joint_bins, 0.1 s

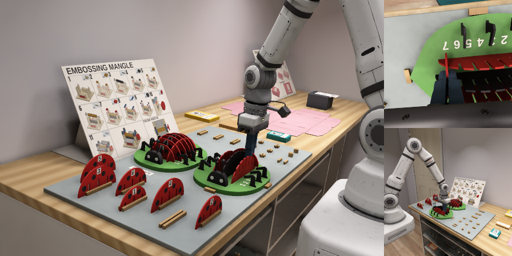R joints 23 25 128 0 28 -24, 432 -161 70, -1 1 -100, 0 100 1, 2. Torso joints 540. Base. Camera -6 884 459, 50 -82 -28, -83 -54 10

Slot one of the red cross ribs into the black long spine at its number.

128 129 128 128 127 128 0 128 128 128 128
